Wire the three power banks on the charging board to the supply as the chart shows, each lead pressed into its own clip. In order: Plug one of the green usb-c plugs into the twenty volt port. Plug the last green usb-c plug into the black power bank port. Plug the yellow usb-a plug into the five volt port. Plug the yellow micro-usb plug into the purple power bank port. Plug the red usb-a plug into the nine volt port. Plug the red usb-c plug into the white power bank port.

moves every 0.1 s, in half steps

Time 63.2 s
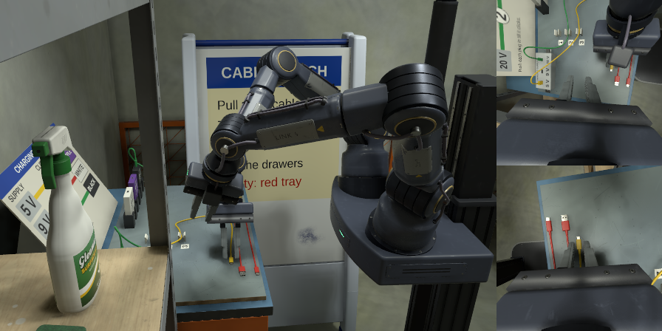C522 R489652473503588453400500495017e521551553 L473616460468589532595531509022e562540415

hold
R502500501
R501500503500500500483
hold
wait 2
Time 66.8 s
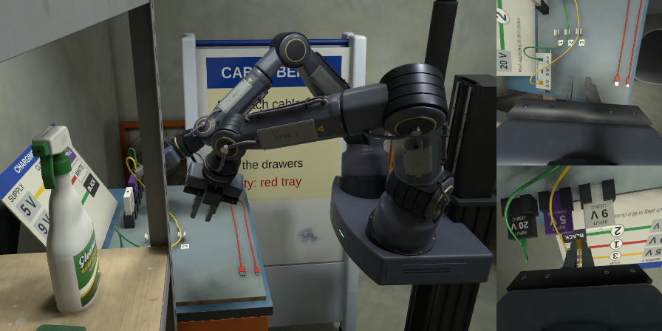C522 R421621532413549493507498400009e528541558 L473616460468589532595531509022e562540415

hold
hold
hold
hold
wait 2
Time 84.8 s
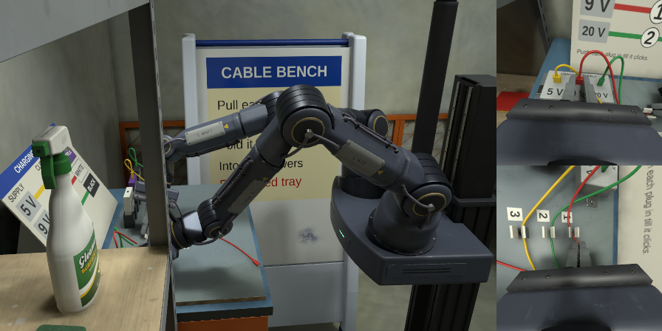C522 R432651500475587457407466485002e521575523 L428642456410542491490499599014e525554444

hold
hold
hold
hold
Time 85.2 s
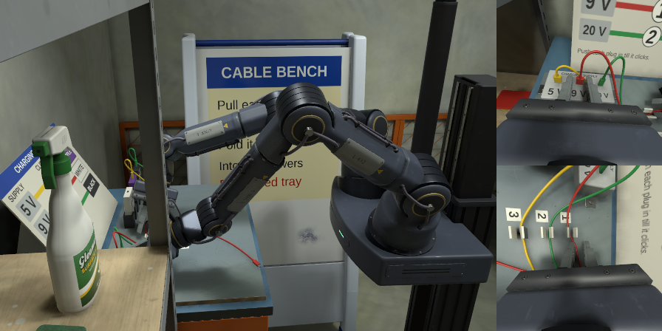C522 R431651500475587457407465485016e521575523 L428642456410543491490500599024e525554445

R506500501 L505498503
R512482503501498498500 L516490505
R521462503500496496500 L531482507498502499500
R540446498501492494500 L540472507494512499500
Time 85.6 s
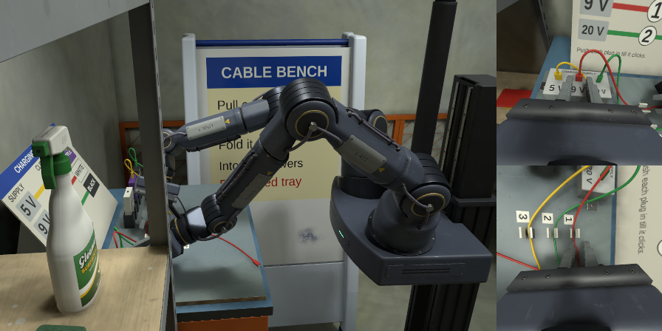C522 R434646500477587457407467483017e522572522 L432640457410544492491500600025e527551444

R562446493501490491500 L543470509487522495500
R580452482502488489500 L544468507481534489500
R587464479502488489500 L545468510478544487500
R587476475502488489500 L546470508476546486500
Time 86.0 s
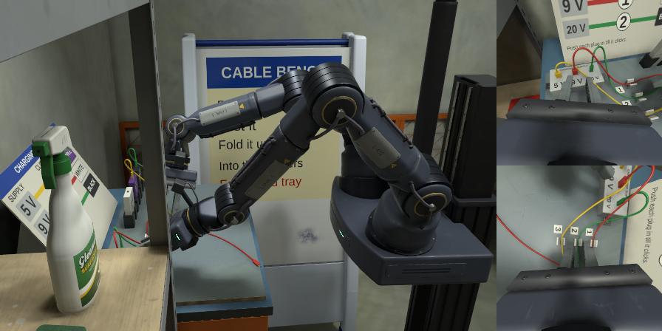C522 R450637496487589456407474475017e531561518 L441634458414550508517514598025e536543438

R588484473503488488500 L547474507475546488495
R590488474503488488500e546474474 L549472508475548488500
R591490472502486489500e548476473 L549472503476548486500
R590494469502486489500 L549472503474548485500
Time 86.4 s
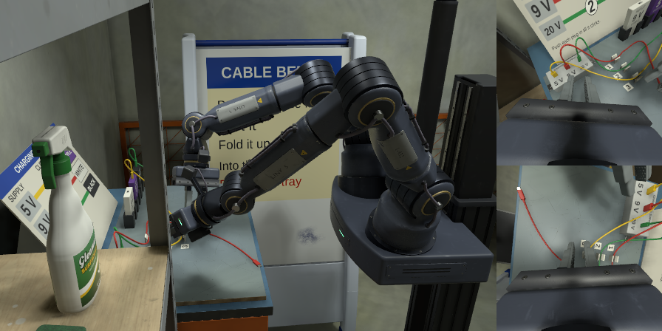C522 R468635489497590456408481467017e541554513 L451628459425561525550527582020e548539427

R590498469502488489500 L550472502473548487500
R588502468502488489500 L548472501475546488500
R589504467502488489500 L549470499476546486500
R586508465503488488500 L549472499476548486500e535524453
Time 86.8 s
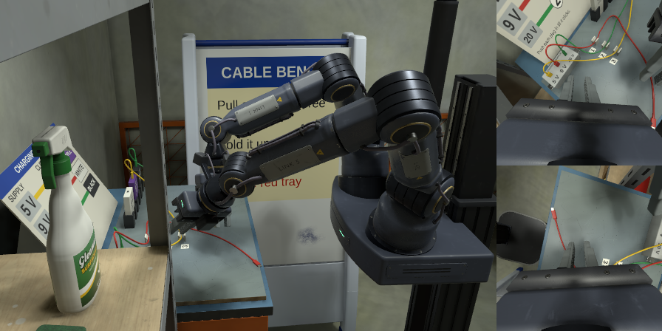C522 R486636482508590458410488459017e551550509 L461623459442573535576534555020e558542414

R584514464503488488500 L550470497476548486500e527520465
R579520461502488489500 L550474497478546487500
R574524457500486488500 L548472498478546487500
R556526461500486488500 L543478498479540488500
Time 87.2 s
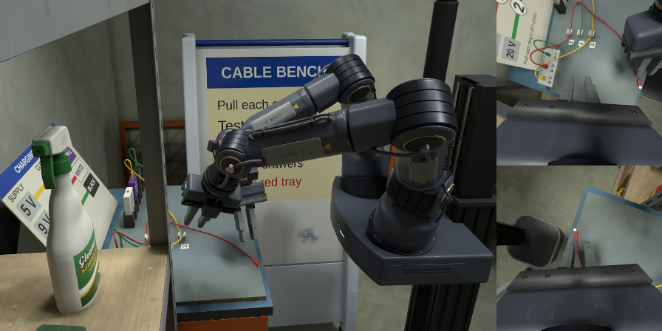C522 R501641473519590460413496451017e559550505 L471617457461584537592533522020e564544409

R533524471502488489500 L532484498484532491500
R515516486 L516490500491518495500
hold
hold
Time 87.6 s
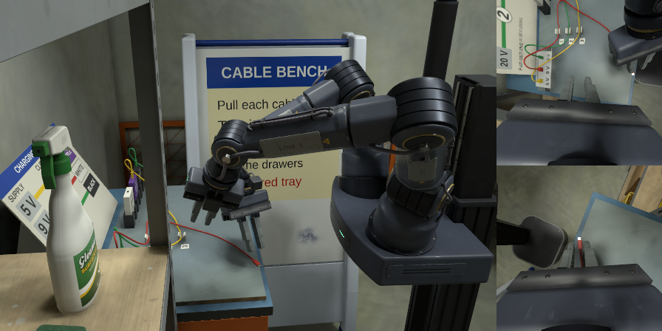C522 R504643470524589461415500447017e558553503 L474616457468587537595531510020e564544410

hold
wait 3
R499498502
hold
hold
